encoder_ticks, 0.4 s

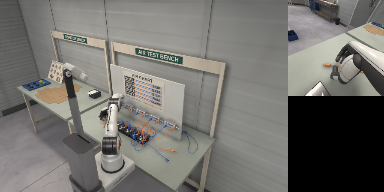R joints -41 62 54 14 93 -110, 435 543 891, -34 -17 -93, -45 89 0, 8, tips 25 45 154, 25 88 157, 9 62 105, -14 57 94, -30 55 84. Torso joints 547. Base. Camera -580 -872 2063, 67 58 -46, 65 -76 -2
1577,2749,2667,2210,3112,795,8,25,45,154,25,88,157,9,62,105,-14,57,94,-30,55,84,547,0,0,2048

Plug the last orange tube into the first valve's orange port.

1577,2764,2665,2217,3100,792,8,25,46,154,25,88,156,9,62,106,-14,57,94,-30,55,84,548,0,0,2048
